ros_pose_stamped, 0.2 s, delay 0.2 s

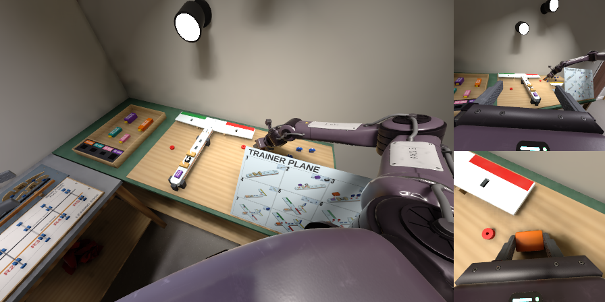R 587 -398 26, 54 -4 -84, -7 -100 0, 55. L 449 398 328, 48 -88 -7, -87 -48 10, 110. Base. Head -20 50. Camera 126 -26 656, 60 -22 -77, -35 -94 0
right_pose: {position: {x: 0.5866, y: -0.3975, z: 0.0263}, orientation: {x: 0.959, y: -0.035, z: 0.282, w: 0.010}}
right_gripper: {position: 0.0554}
left_pose: {position: {x: 0.4486, y: 0.3976, z: 0.3278}, orientation: {x: 0.647, y: -0.341, z: 0.567, w: 0.379}}
left_gripper: {position: 0.1100}
base: {forward: 0.0000, left: 0.0000, turn_left: 0.000}
head: {pan: -0.356, tilt: 0.879}

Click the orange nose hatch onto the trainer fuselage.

right_pose: {position: {x: 0.5868, y: -0.3962, z: 0.0387}, orientation: {x: 0.959, y: -0.035, z: 0.282, w: 0.010}}
right_gripper: {position: 0.0349}
left_pose: {position: {x: 0.4487, y: 0.3975, z: 0.3278}, orientation: {x: 0.647, y: -0.340, z: 0.567, w: 0.379}}
base: {forward: 0.0000, left: -0.0001, turn_left: 0.000}
